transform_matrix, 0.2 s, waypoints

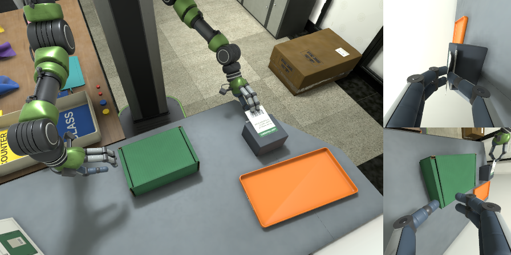R 622 -195 153, 0 67 -74, 0 74 67, 30, tips 0 -24 146, 12 23 146, -12 23 146. L 535 342 91, 99 10 -11, -10 -1 -99, 0, tips 0 7 144, 12 -6 146, -12 -6 146. Base. Camera 992 -57 821, -52 18 -84, 32 95 0
right matrix: -1.000 0.004 0.005 0.622 0.006 0.743 0.669 -0.195 -0.001 0.669 -0.743 0.153; gripper: 0.030; thumb: 0.000 -0.024 0.146; index: 0.012 0.023 0.146; middle: -0.012 0.023 0.146
left matrix: 0.100 -0.105 0.989 0.535 -0.995 -0.014 0.099 0.342 0.003 -0.994 -0.106 0.091; gripper: 0.000; thumb: 0.000 0.007 0.144; index: 0.012 -0.006 0.146; middle: -0.012 -0.006 0.146
base: 0.000 0.000 0.000

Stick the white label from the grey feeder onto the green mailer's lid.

right matrix: -1.000 0.011 0.007 0.622 0.013 0.742 0.670 -0.195 0.002 0.670 -0.742 0.153; index: 0.012 0.024 0.147
left matrix: 0.101 -0.242 0.965 0.524 -0.995 -0.028 0.097 0.341 0.003 -0.970 -0.243 0.137; thumb: 0.000 -0.004 0.139; index: 0.012 0.003 0.142; middle: -0.012 0.003 0.142
